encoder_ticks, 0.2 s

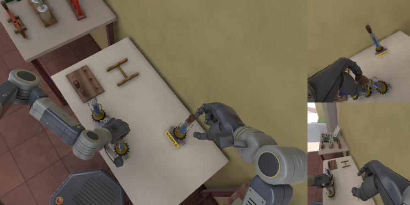R joints 58 79 -50 91 100 -91 12, 476 -213 1392, -21 37 -90, 87 49 0, 24, tips 15 20 124, 15 74 125, 7 43 74, -10 40 66, -22 39 60. L joints 23 47 -105 108 8 -89 86, 378 -10 1064, 0 0 -100, -100 8 0, 22, tips 15 -27 124, 23 -64 125, 6 -65 125, -10 -43 56, -22 -42 51. Torso joints 831. Base. Camera 232 -172 1946, 37 15 -92, 59 -80 10
2710,2944,1478,3083,3183,1013,2180,24,15,20,124,15,74,125,7,43,74,-10,40,66,-22,39,60,2305,2587,851,3272,2141,1039,3028,22,15,-27,124,23,-64,125,6,-65,125,-10,-43,56,-22,-42,51,831,0,0,2048

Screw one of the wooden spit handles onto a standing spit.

2709,2945,1479,3082,3183,1013,2180,24,15,20,124,15,73,125,6,44,73,-10,40,66,-21,39,59,2374,2660,788,3300,2199,1195,2908,7,16,-43,119,22,-55,121,6,-58,122,-10,-43,56,-21,-42,51,830,0,0,2048
